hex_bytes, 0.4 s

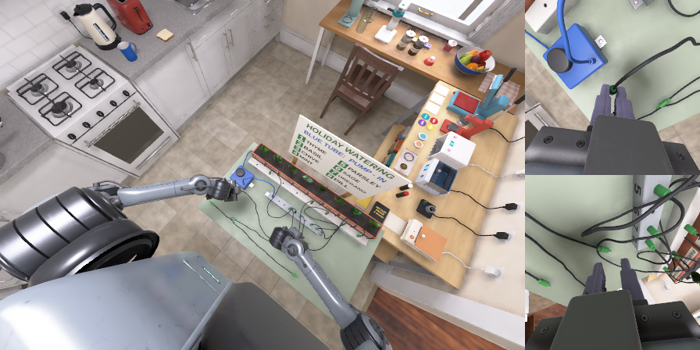R 178 906 -28, 53 84 -5, 55 -30 78, 25. L -131 868 200, 16 97 19, 10 18 -98, 10. Base. Camera 1891, 0 95 32, 100 0 0

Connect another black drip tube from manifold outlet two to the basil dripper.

7A67BC9456DB6E34A7BBE800800800800800800FFF800800800
